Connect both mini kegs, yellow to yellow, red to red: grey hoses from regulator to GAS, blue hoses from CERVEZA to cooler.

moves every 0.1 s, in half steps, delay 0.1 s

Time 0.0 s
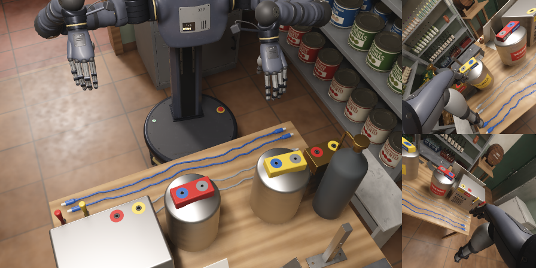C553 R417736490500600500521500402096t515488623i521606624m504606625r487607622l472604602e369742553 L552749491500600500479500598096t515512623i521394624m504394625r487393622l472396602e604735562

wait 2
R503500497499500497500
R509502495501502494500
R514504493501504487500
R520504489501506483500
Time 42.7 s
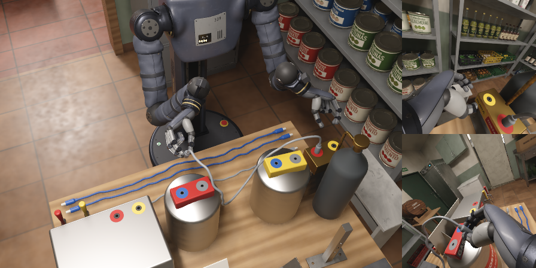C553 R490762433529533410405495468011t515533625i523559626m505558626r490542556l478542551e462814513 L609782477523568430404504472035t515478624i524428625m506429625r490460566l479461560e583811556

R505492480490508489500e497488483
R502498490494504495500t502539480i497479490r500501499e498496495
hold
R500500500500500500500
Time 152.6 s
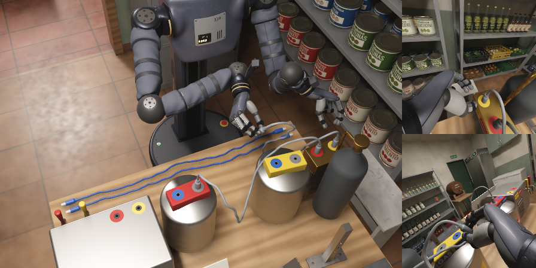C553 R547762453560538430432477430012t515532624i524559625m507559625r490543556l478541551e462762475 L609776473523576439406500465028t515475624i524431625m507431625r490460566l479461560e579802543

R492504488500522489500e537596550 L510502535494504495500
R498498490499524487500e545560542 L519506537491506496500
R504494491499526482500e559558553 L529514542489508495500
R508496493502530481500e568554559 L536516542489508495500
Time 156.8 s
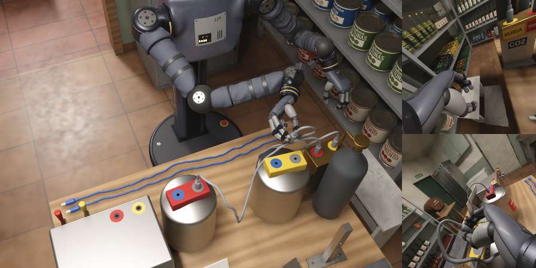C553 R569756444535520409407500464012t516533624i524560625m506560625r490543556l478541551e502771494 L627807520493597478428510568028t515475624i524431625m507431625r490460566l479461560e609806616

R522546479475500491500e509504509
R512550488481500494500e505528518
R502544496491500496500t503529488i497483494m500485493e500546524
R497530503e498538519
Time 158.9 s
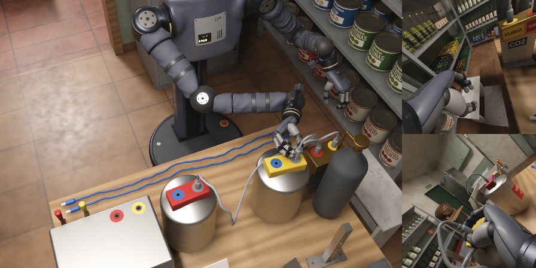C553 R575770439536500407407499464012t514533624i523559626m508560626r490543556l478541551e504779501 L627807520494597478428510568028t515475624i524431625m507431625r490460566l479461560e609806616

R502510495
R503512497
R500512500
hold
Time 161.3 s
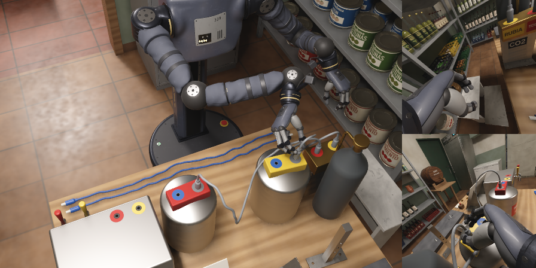C553 R575764439545560434419496442024t515528624i524566625m506566625r490540567l479539560e497759487 L627808520493597478428510568028t515475624i524431625m507431625r490460566l479461560e609806616

R500494496528490517500e502454495
R499496497522492514500e500458496
R501498498517492510500e500462496
R501498498513494506500
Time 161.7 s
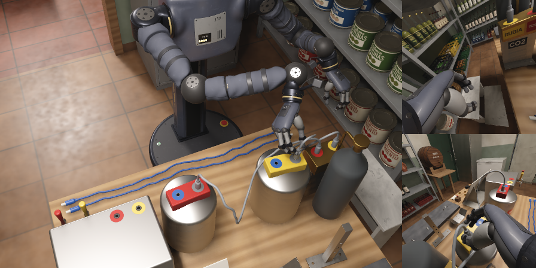C553 R575764439542575449424499436024t515528624i524566625m506566625r490540566l479539560e497749485 L627808520493597478428510568028t515475624i524431625m507431625r490460566l479461560e609806616

R499498497507498503500e496482498
hold
hold
hold
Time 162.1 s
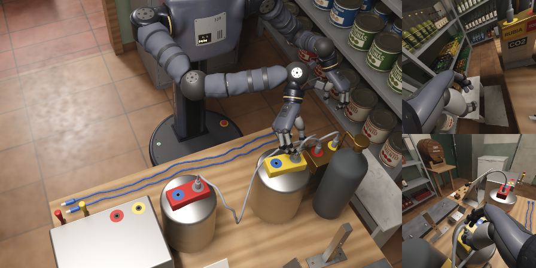C553 R575764439541579454425501434024t515528624i524566625m506566625r490540566l479539560e497745485 L627808520493597478428510568028t515475624i524431625m507431625r490460566l479461560e609806616

R504506502t500504500i500496500m500496500
R505510502e505498502
Rt500504500i500496500m500496500e500492500
Rt500503500i500496500m500496500
R499500502t500503500i500496500m500501500
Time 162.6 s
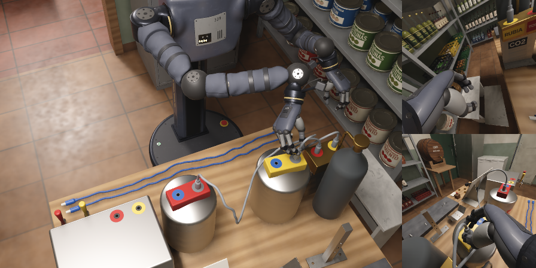C553 R575765439541579454425500434016t515531624i524562625m506563625r490540566l479539560e497744485 L627807520493597478428510568028t515475624i524431625m507431625r490460566l479461560e609806616

Rt500503500i500495500m500501500
Rt500503500i500495500
Rt500503500i500495500
R500500500t500504500i500498500
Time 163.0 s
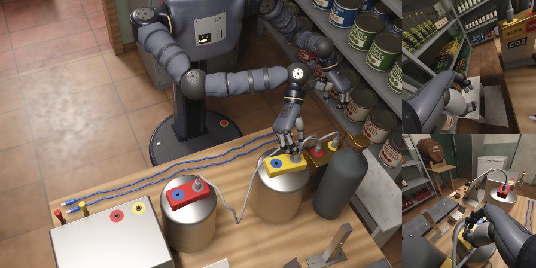C553 R575765439541579454425500434010t515535624i524557625m506563625r490540566l479539560e497744485 L627808520493597478428510568028t515475624i524431625m507431625r490460566l479461560e609806616

Rt499500500
Rt501515495i498491497m500492497r500500498l500500499
Rt503525489i496485494m499487495r500500497l501500497
Rt504531485i496483492m499485493r500500497
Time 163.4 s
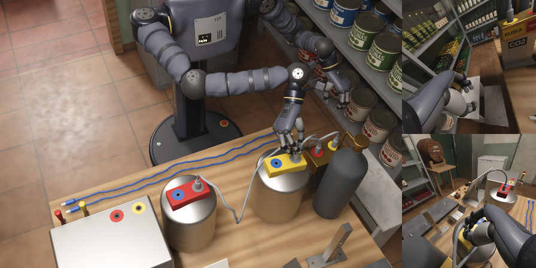C553 R575765439541579454425500434006t515537624i524555626m506562625r490540565l479539559e497744485 L627808520493597478428510568028t515475624i524431625m507431625r490460566l479461560e609806616

Rt505534482i495481491m499483492r500500497l501501497
Rr500500497l501500497
Ri494484493r500500497l500500498
Rr500500497l500500498
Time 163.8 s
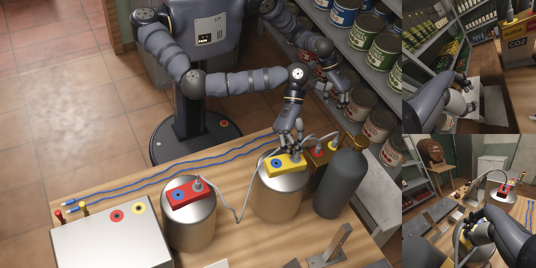C553 R575765439541579454425500434002t515539623i527550624m506562625r490540561l480539555e497744485 L627807520493597478428510568028t515475624i524431625m507431625r490460566l479461560e609806616

Rt505533483m499482492r500500497l500500498
R500502500
R501510498m499481491r500501498l500501498
R500520496e495502498
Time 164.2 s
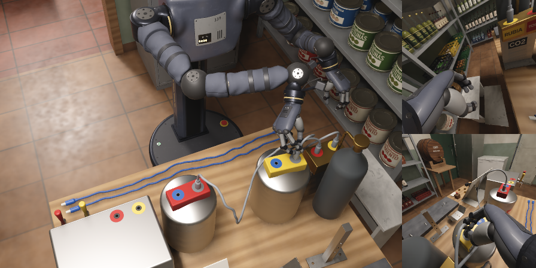C553 R575765439541579453425500434001t514540623i527550624m505562625r491540558l479539553e497744485 L627807520493597478428510568028t515475624i524431625m507431625r490460566l479461560e609806616

R501528494t506537478i492485492m500479489e493500497
R501534492t507541474i491483491m501477488r499501499l500501499e496506498
R503540493t508544470i491479488m501475486e498508499
R503548493i493477487r499501499e498512499
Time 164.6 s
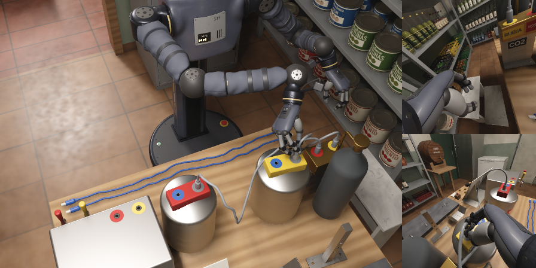C553 R575766439541577452424500434001t514541623i524552625m503562625r490541557l478541551e496744485 L627807521494597478428511568028t515475624i524431625m507431625r490460566l479461560e609806616

R503548493r500501499l500501500e498514499
R502542495r500502499
hold
hold
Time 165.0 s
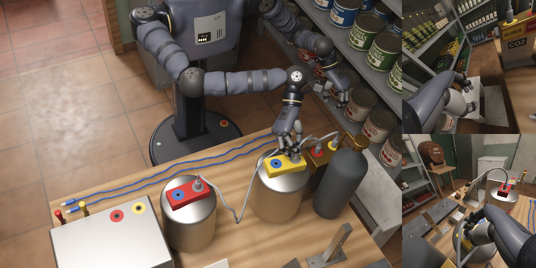C553 R575768438541577452424499434001t515542622i526552625m504563625r490543556l478542551e496743484 L627807521494597478428511568028t515475624i524431625m507431625r490460566l479461560e609806616

hold
hold
R504520500t507540474i492478488m501475487e498494499 Le503500499
R503504503t504524488i495488494m501484493r500499502l500499501e498478499
R502502505t501497500i498505499m501497498r500498506l501498505e498484499
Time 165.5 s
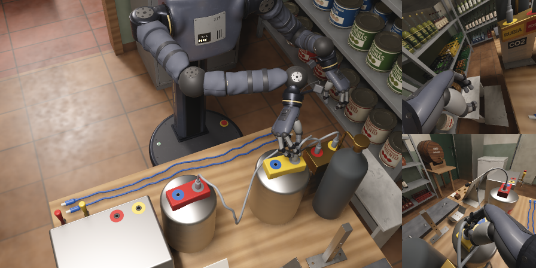C553 R575767438541578452424500435001t514542622i525553625m504563625r490543556l478542551e496742484 L627808520494597478428510568028t515475624i524431625m507431625r490460566l479461560e609806616

Rt501484502i500514500m502505500
Rt501481502i500515500m501505500r500499504
R499498508500498500500t500483502i500513500m501504500r500500502l500500502
R482490516502494501500t500494500i498505500m501502500r500500502e473480486
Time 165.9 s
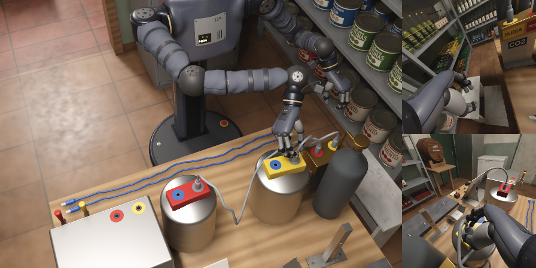C553 R575768439541579454425500434026t515527624i525567625m506569625r490541562l479540556e496739484 L627807520493597478428510568028t515475624i524431625m507431625r490460566l479461560e609806616

R460484526504490502500t499500500i498500500m501500500r500500502l500500502e448468474 L500502500
R431484531506480505500t500502500m500499500r500500502
R414490531512472508500r500500502l500500502
R405500521514468508500
